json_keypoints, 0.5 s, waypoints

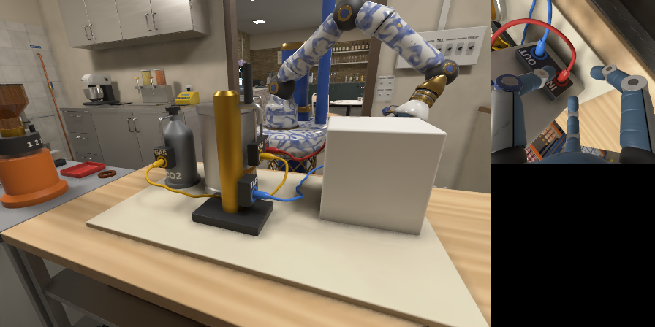R 279 398 909, 42 -43 -80, -8 86 -51, 54, tips 0 -35 147, 30 18 147, -30 17 147. Base. Camera 1049 306 1114, -84 -42 -34, -43 90 -4
{"arm": {"points": [228.6, 450.2, 1004.8, 281.6, 366.6, 927.6, 275.6, 430.0, 890.2], "thumb": [0.0, -35.3, 146.6], "index": [30.4, 17.8, 146.7], "middle": [-29.6, 17.2, 146.8]}, "base": [0.0, 0.0, 0.000]}

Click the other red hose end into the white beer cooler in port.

{"arm": {"points": [228.9, 450.8, 1103.0, 250.7, 390.3, 995.2, 244.0, 461.6, 978.9], "thumb": [0.0, -34.7, 146.6], "index": [30.6, 18.0, 147.1], "middle": [-30.6, 17.2, 147.1]}, "base": [0.2, 0.0, 0.000]}
